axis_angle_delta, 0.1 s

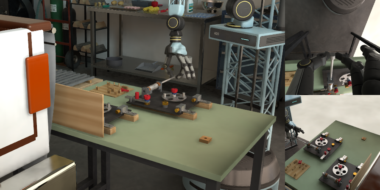R 496 -42 72, 13 20 -97, -35 93 14, 11, tips 0 -18 175, 30 94 176, 0 16 177, -30 95 177. Base. Camera 1964 1552 674, -59 -75 -32, -79 61 2

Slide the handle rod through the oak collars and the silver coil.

position: 0.5 0.1 -0.2; rotation: 0.59 -0.80 -0.10 0.2; gripper: 0.0; thumb: 0.0 2.6 -1.3; index: 0.0 0.0 0.0; middle: 0.0 -4.0 -2.3; ring: 0.0 0.0 0.0
base: 0.0 0.0 0.0
